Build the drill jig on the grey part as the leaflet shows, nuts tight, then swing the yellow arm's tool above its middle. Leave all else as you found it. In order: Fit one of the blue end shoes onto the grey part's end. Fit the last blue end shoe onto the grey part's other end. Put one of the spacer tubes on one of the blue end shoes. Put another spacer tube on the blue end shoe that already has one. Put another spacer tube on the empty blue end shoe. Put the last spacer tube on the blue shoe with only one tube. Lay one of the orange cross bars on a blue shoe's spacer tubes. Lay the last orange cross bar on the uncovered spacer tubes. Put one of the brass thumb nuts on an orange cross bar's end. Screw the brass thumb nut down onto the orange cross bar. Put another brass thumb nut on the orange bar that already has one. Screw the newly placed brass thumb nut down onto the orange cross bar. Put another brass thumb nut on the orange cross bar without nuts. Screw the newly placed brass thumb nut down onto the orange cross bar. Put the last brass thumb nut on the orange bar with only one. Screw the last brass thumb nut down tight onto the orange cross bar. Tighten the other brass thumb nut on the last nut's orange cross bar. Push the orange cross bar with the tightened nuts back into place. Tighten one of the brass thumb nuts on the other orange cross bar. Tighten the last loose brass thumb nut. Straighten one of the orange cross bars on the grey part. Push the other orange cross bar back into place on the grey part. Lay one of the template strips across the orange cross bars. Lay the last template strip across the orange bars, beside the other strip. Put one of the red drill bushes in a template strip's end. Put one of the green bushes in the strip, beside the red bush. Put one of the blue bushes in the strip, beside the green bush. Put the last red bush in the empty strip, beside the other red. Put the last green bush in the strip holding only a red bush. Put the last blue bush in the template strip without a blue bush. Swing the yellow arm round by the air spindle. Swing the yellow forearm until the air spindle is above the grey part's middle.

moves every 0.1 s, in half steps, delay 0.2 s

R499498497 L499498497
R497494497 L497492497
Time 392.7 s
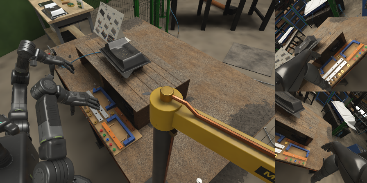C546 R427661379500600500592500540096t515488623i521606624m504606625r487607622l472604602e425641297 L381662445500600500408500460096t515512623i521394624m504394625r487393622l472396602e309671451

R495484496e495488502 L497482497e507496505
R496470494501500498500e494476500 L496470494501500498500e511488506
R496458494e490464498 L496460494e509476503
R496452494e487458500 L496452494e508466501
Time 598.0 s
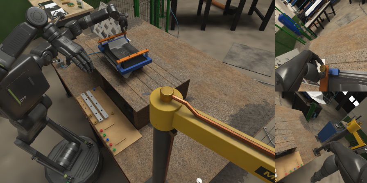C546 R431613399500600500594500466096t515488623i521606624m504606625r487607622l472604602e367594346 L463673591500600500454500411010t510471625i521437626m506455575r490459566l478460560e378642546

Lt498490499
Lt497497500i503503500
Lt495500500i504500500
Lt496502500i504498500
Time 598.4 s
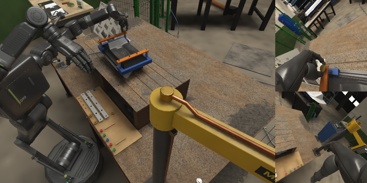C546 R431613399500600500594500466096t515488623i521606624m504606625r487607622l472604602e367594346 L463673591500600500454500411004t502467625i528441626m506455575r490459566l478460560e378642546

Lt500505500i499495500
Lt508507500i493492500
Lt514508500i486492500
Lt515506499i486495500
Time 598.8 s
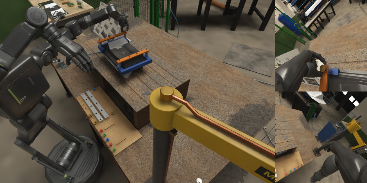C546 R431613399500600500594500466096t515488623i521606624m504606625r487607622l472604602e367594346 L463673591500600500454500411009t500470625i530437626m506455575r490459566l478460560e378642546

Lt510501499i491501499
Lt505495499i498506499
Lt502491499i501509499
Lt499492499i501508499
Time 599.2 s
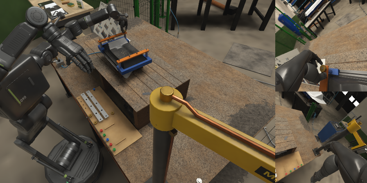C546 R431613399500600500594500466096t515488623i521606624m504606625r487607622l472604602e367594346 L463673591500600500454500411016t516475624i515433625m506455575r490459566l478460560e378642546

Lt498493499
Lt497493499i502507499
Lt496493499i504507499
Lt494492498i505508498
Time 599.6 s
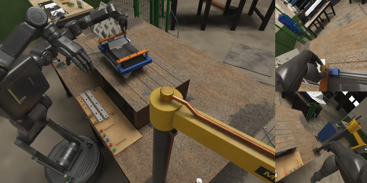C546 R431613399500600500594500466096t515488623i521606624m504606625r487607622l472604602e367594345 L463673591500600500454500411012t515472625i516436626m506455575r490459566l478460560e378642546

Lt494491499i506508498
Lt494490499i505509498
Lt496489499i504510498
Lt497489499
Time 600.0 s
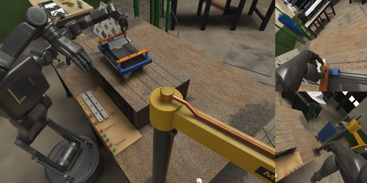C546 R431613399500600500594500466096t515488623i521606624m504606625r487607622l472604602e367594346 L463673591500600500454500411009t507470625i524438626m506455575r490459566l478460560e378642546

Lt496496500i503503500
Lt496499500i503500500
Lt495502500i504499500
Lt499503499i502497499
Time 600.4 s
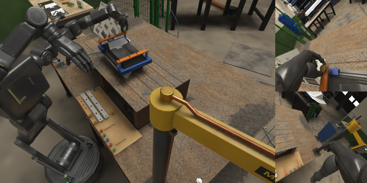C546 R431613399500600500594500466096t515488623i521606624m504606625r487607622l472604602e367594346 L463673591500600500454500411004t500467625i529441626m506455575r490459566l478460560e378642546

Lt505506500i496494500
Lt512508500i488492500
Lt516508500i485494500
Lt512503500i489498500
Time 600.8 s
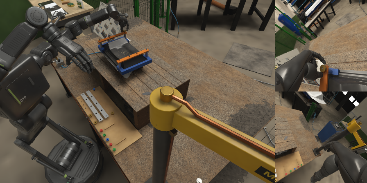C546 R431613399500600500594500466096t515488623i521606624m504606625r487607622l472604602e367594346 L463673591500600500454500411013t505472625i526434626m506455575r490459566l478460560e378642546

Lt506497499i495503500
Lt502492499i499508499
Lt501491499i501509499
Lt499493499i501507499
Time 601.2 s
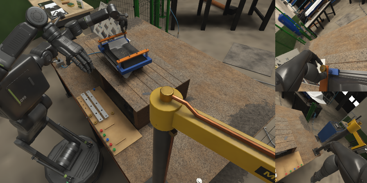C546 R431613399500600500594500466096t515488623i521606624m504606625r487607622l472604602e367594345 L463673591500600500454500411013t516473625i515435626m506455575r490459566l478460560e378642546

Lt498493498i502507498
Lt496493498i503507498
Lt495493498i505507498
Lt494492499i505508498
Lt494490499i505509498
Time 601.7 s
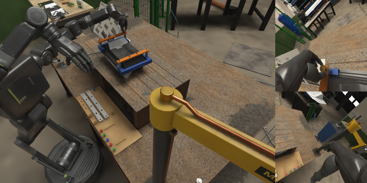C546 R431613399500600500594500466096t515488623i521606624m504606625r487607622l472604602e367594346 L463673591500600500454500411011t514472625i517436626m506455575r490459566l478460560e378642546

Lt495489499i505509498
Lt496489499i503510498
Lt498490499i501509498
Lt496498500i503502500
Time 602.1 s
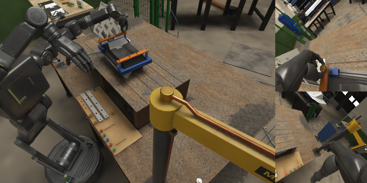C546 R431613399500600500594500466096t515488623i521606624m504606625r487607622l472604602e367594346 L463673591500600500454500411007t505469625i526439626m506455575r490459566l478460560e378642546

Lt495501500i504499500
Lt496502500i503497500
Lt502505500i499494500
L497498497t510508500i491492500
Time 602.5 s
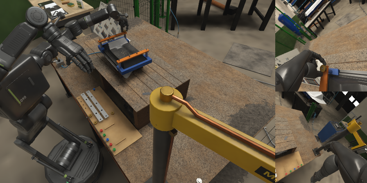C546 R431613399499600500594500466096t515488623i521606624m504606625r487607622l472604602e367594346 L463673591500600500454500411005t498467625i531441626m506455575r490459566l478460560e378642546

Lt516508500i486493500
Lt515506499i487496500
Lt509500499i493502500
Lt503494499i498506499
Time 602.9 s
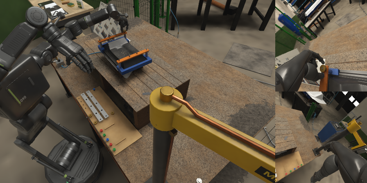C546 R431613399500600500594500466096t515488623i521606624m504606625r487607622l472604602e367594346 L463673591500600500454500411017t511475625i520432626m506455575r490459566l478460560e378642546

Lt500491499i500509499
Lt498492499i501508499
hold
Lt497493499i502507498
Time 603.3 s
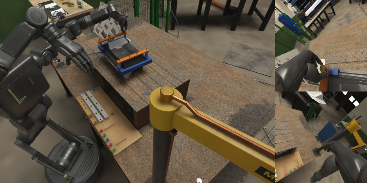C546 R431613399500600500594500466096t515488623i521606624m504606625r487607622l472604602e367594346 L463673591500600500454500411012t516472624i515436626m506455575r490459566l478460560e378642546

Lt496493499i504507498
Lt494492499i505508498
Lt494491498i506508498
Lt494490498i505509498
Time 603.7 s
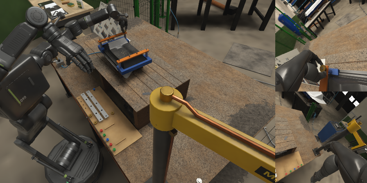C546 R431613399500600500594500466096t515488623i521606624m504606625r487607622l472604602e367594346 L463673591500600500454500411012t513472625i518436626m506455575r490459566l478460560e378642546

Lt496489499i504510498
Lt497489499
Lt496496500i502503500
Lt495500500i503500500
